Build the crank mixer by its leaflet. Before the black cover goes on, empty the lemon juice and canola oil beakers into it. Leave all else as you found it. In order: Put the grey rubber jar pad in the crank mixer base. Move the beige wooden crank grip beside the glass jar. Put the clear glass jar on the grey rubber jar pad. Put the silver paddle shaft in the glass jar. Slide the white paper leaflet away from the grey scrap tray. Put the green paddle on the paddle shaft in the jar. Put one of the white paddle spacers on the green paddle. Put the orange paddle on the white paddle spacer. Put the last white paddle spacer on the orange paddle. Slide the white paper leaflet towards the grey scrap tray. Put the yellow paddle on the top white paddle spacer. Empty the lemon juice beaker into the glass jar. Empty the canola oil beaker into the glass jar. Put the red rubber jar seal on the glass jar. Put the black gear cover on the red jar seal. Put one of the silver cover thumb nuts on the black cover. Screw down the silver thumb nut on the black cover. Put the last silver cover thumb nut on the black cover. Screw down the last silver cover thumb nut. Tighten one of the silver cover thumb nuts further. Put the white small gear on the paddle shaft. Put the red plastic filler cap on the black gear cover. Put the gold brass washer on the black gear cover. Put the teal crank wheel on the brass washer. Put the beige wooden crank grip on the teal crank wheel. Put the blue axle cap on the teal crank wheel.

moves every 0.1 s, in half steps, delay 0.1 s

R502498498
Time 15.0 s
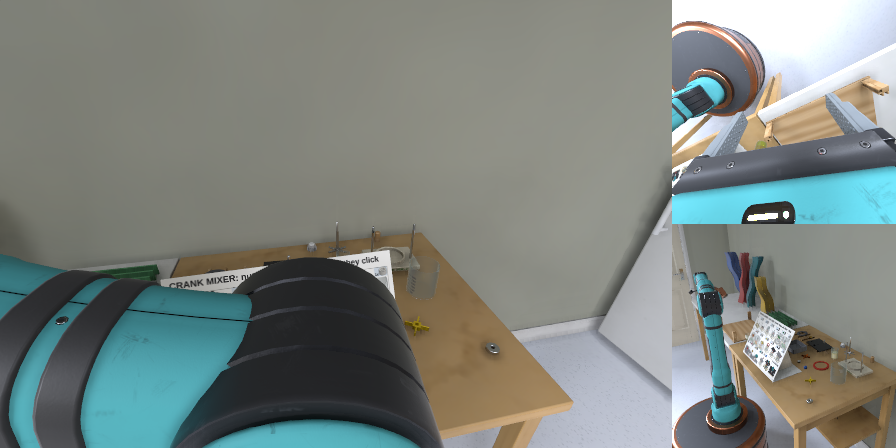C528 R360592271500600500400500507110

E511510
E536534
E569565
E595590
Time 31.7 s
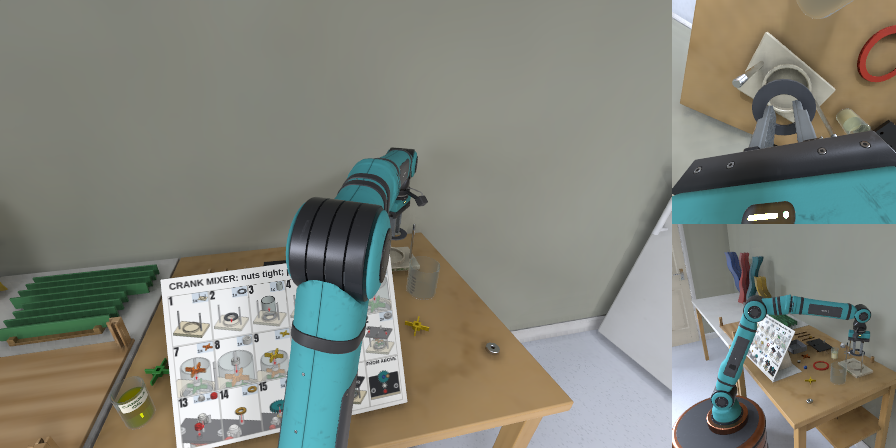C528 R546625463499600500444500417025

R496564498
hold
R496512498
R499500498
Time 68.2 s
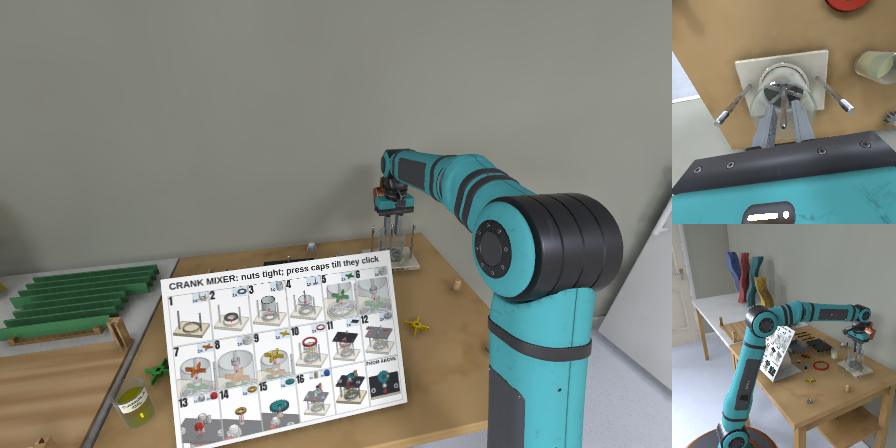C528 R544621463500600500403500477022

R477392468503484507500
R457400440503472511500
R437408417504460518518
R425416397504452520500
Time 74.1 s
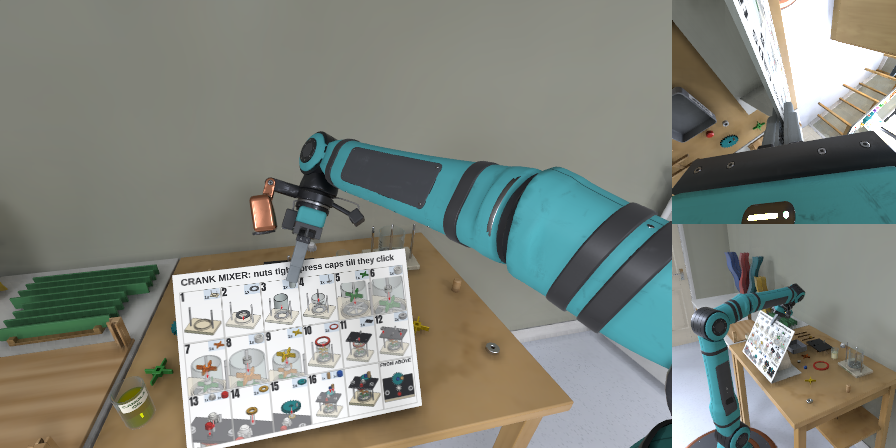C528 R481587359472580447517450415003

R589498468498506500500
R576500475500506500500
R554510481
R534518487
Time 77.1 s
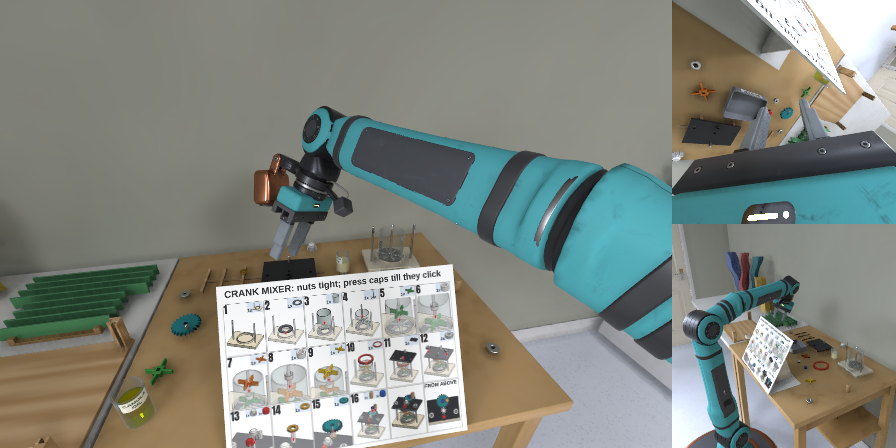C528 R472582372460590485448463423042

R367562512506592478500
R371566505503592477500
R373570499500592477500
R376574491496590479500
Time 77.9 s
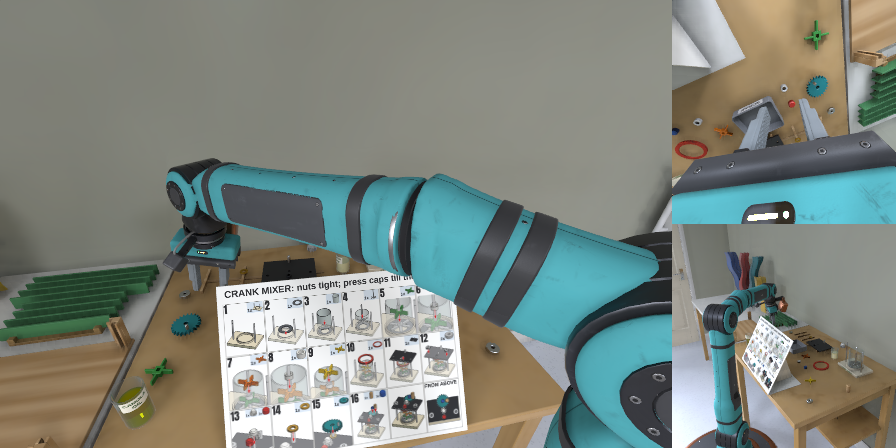C528 R431605372486598511401485508042

R392588459485582487500
R395594456484578489500
R401598452484574490500
R409604453484568494500
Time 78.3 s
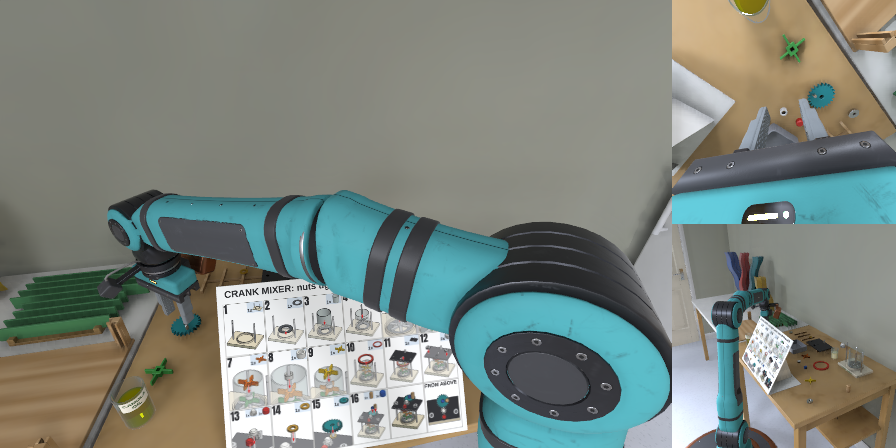C528 R414619366497600507413494549042

R421606453486560496500
R442598462489546498500
R463584471492530499500
R482556484
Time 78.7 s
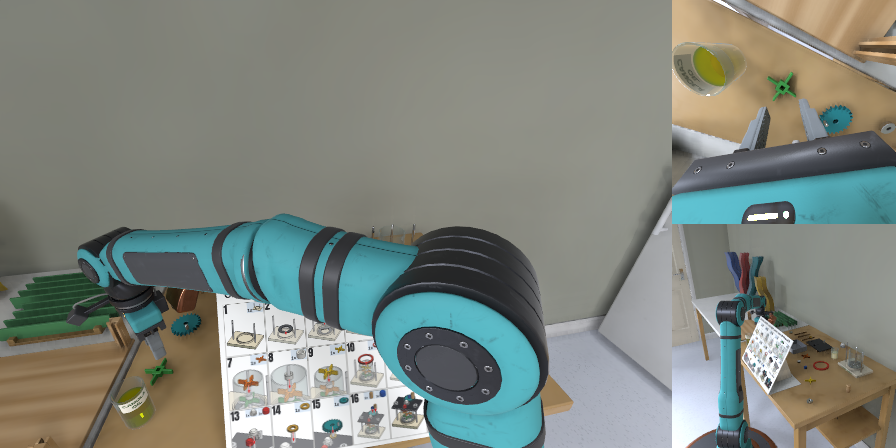C528 R404633360500600501429499570042

hold
hold
hold
hold
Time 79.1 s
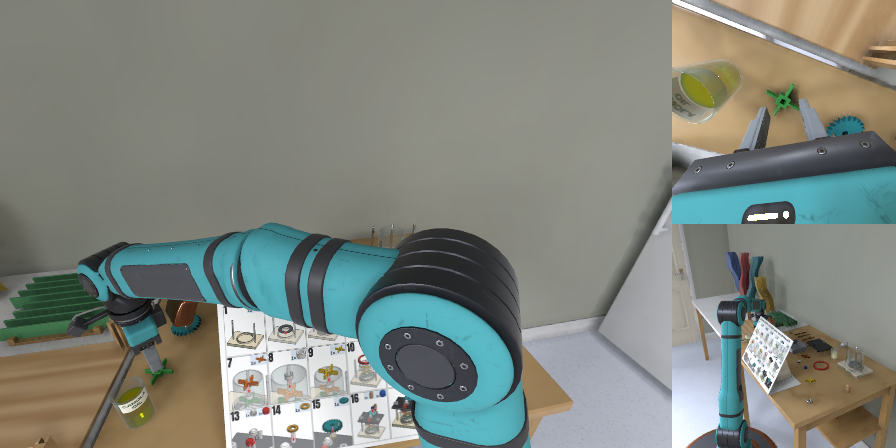C528 R403639359500600500432500573042

hold
R503514497500498500500
R504532498
R506544497500496500500
R504546498
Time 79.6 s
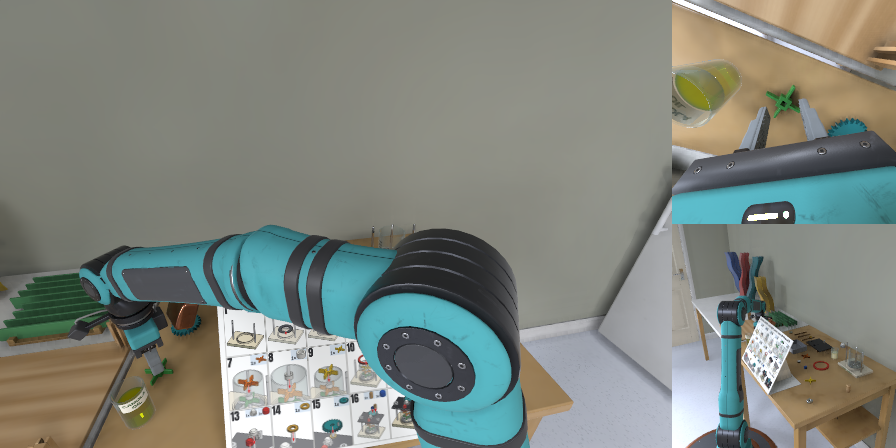C528 R403642359500600500431500573042

R503532497
hold
hold
hold
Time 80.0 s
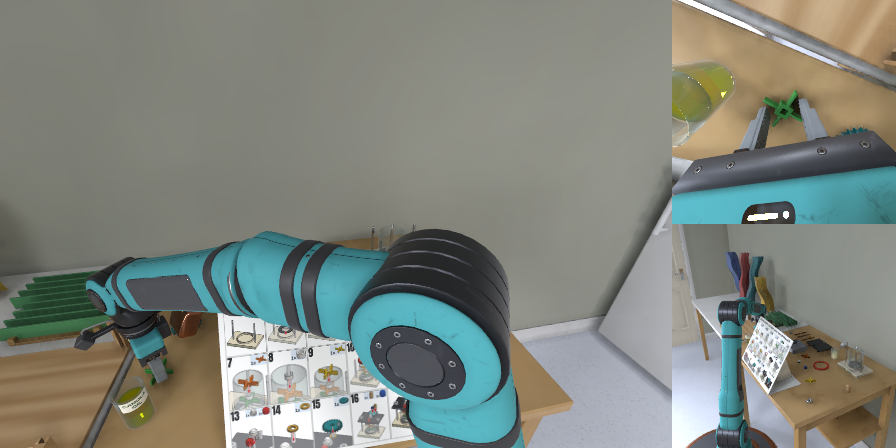C528 R403647359500600499431500572042

R501498499500500500476
hold
hold
hold
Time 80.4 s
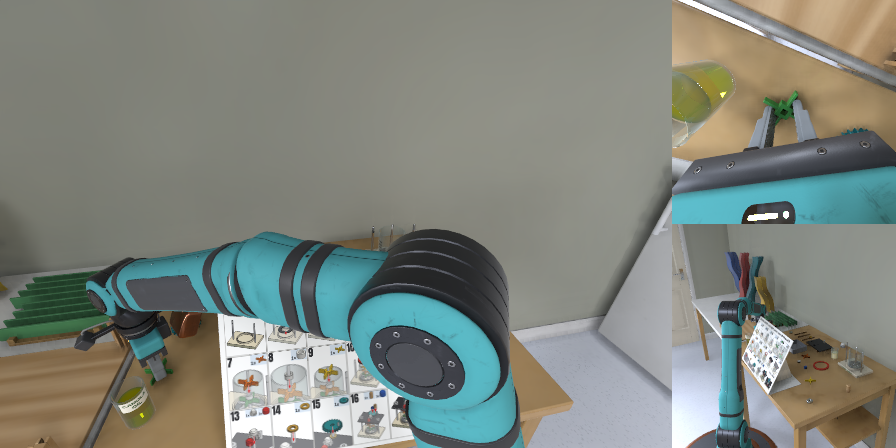C528 R403647359500600499431501572026

R501494499
R501480499
R501462499
R501440499
R501426499
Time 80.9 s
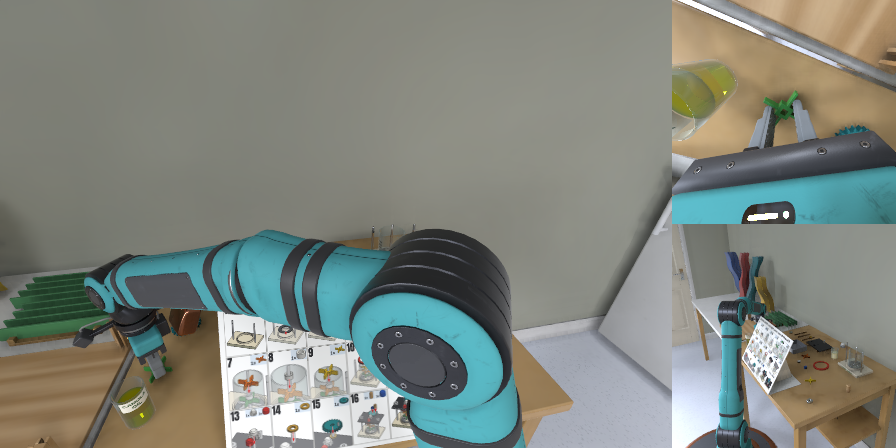C528 R403645359500600499431501572026

R503426497
R501434499
R503456497
R501474499
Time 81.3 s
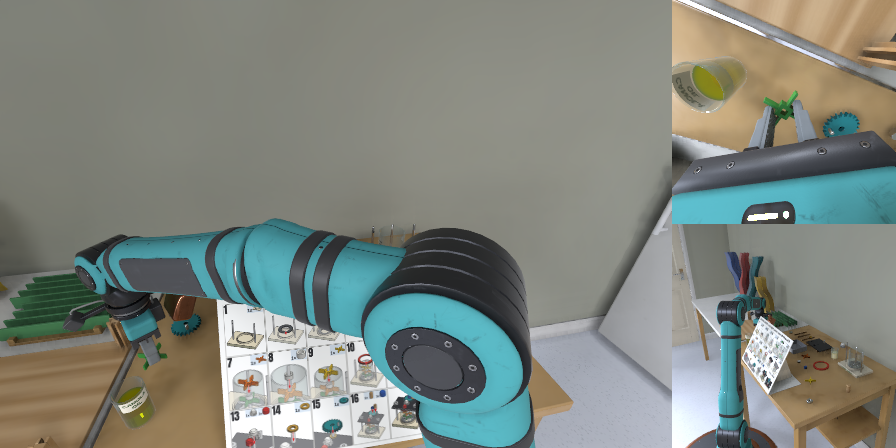C528 R403633359500600500431500572026

hold
hold
hold
hold
R519488510500494500500
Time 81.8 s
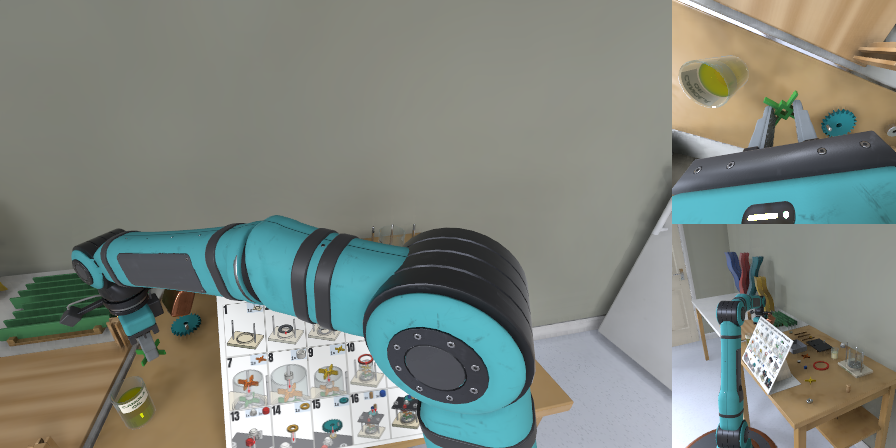C528 R403632359500600499431501572026

R537480525500488500500
R567468546501476501500
R592462564501468501500
R611458577501460501500
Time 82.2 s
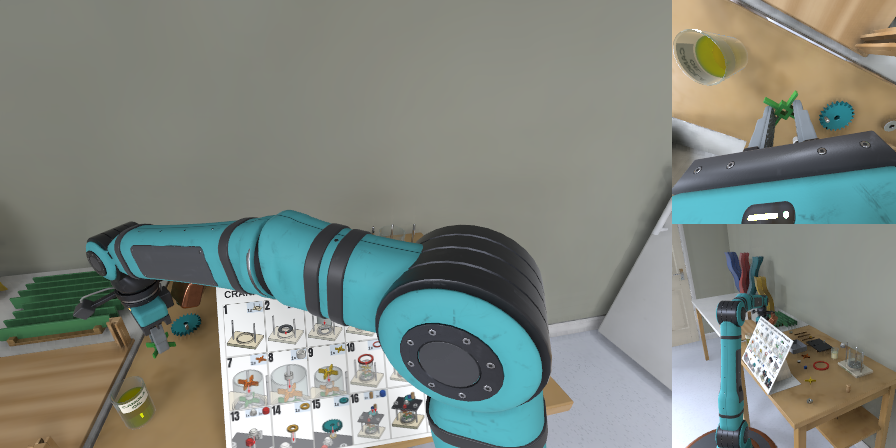C528 R409630363500600499425500567026

R621458586502456499500
R625460588502454499500
R627462588502454499500
R629464589502454499500
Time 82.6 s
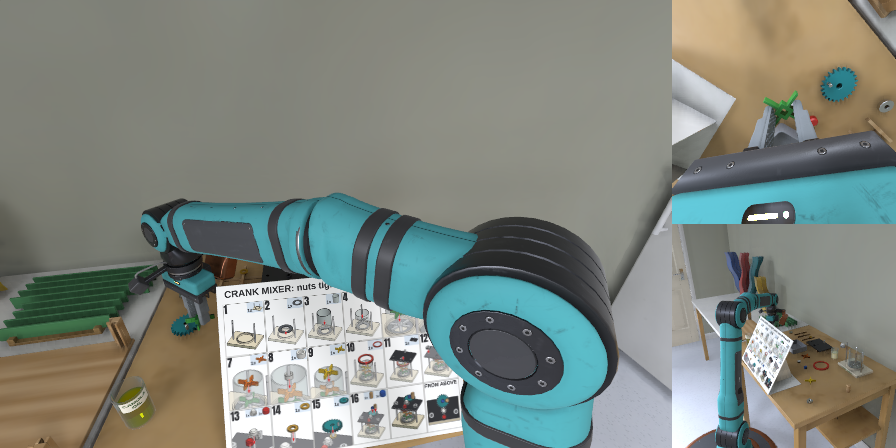C528 R429623378500600499411500545026

R628464590502454499500
R628466591502454499500
R629466592502454499500
R629468592501454498500
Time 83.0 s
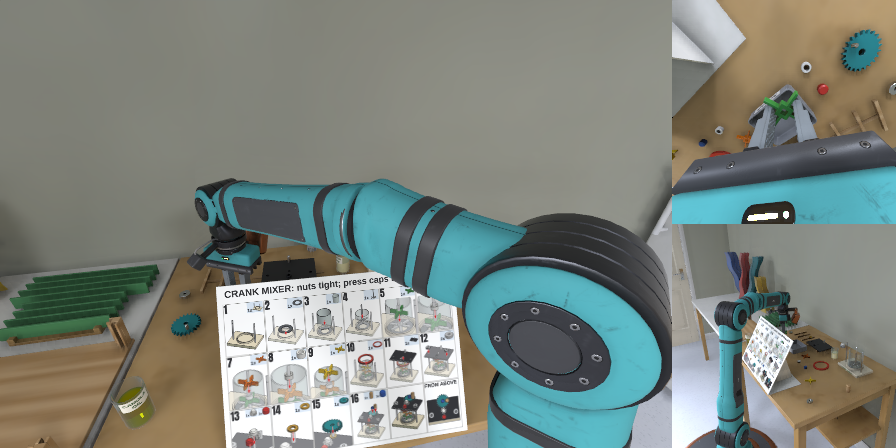C528 R448618392499600500402500522026

R630466592500452498500
R628466590500452498500
R630468592500452500500
R629470592502454500500
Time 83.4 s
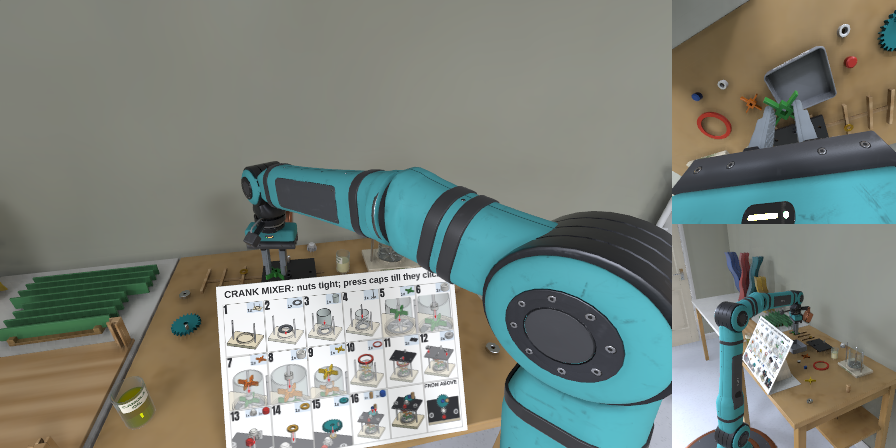C528 R467614406500600499400500497026

R629470592502454500500
R630470590502454498500
R630472591500454498500
R629474592500452498500
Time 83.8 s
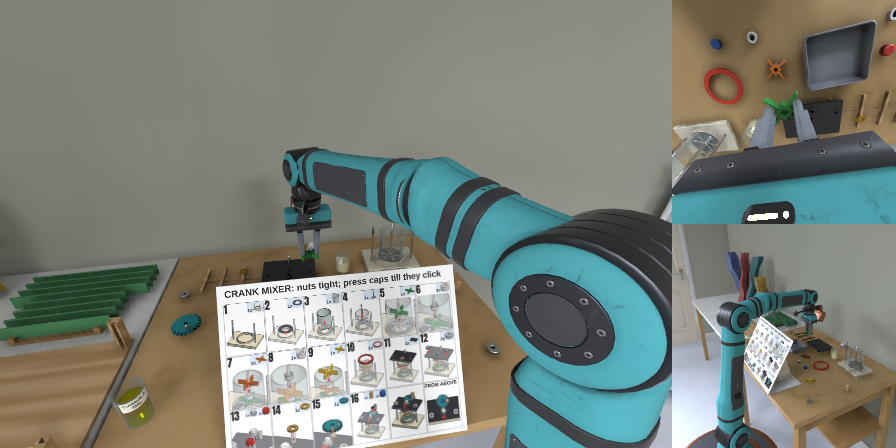C528 R484610419500600500403500476026

R630474593500452500500
R631474593502452501500
R631476591502454501500
R630478593501454498500
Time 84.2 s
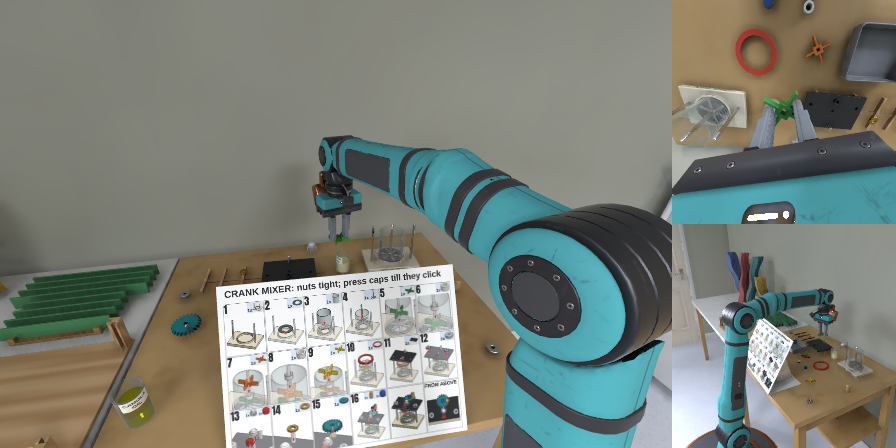C528 R504606433499600499412499452026

R629480592501454498500
R631482592501452498500
R631484592501452498500
R627490589501454498500
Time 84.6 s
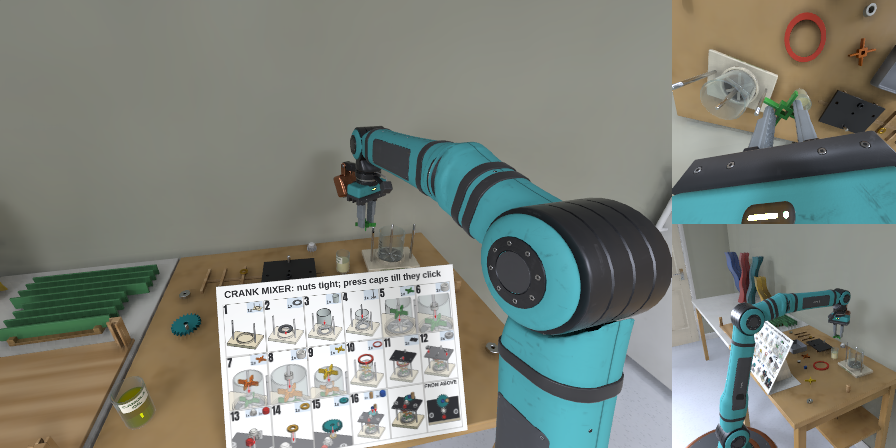C528 R523604447500600500427499432026

R619498584500458500500
R597508567500466500500
R573514550500474500500
R541514527
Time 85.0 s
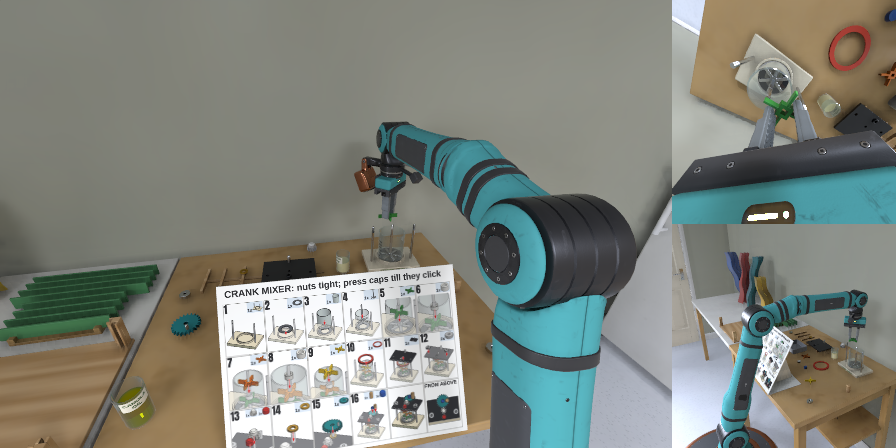C528 R541604460499600499443499418026

R522508512
hold
hold
R502496499
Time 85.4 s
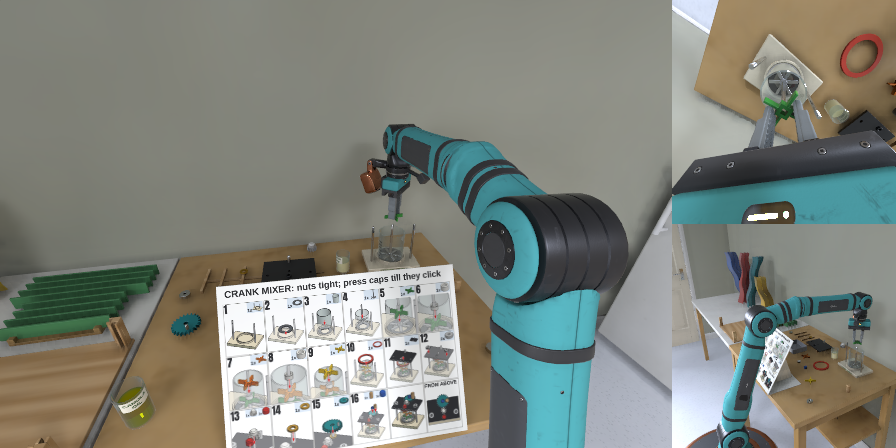C528 R545606463500600500447500415026

hold
R502500499
R500516500
R500532500
R498538501
R500538500
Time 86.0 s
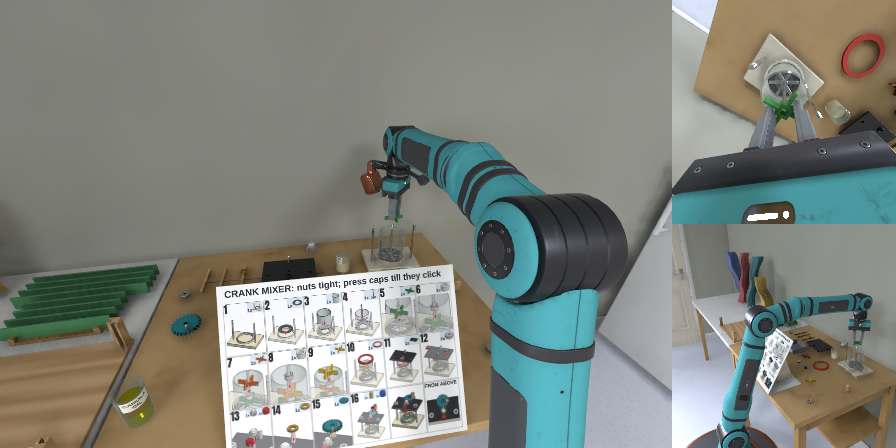C528 R545607463500600500447500415026

R501540497
R501544497
R501554497
R501564497
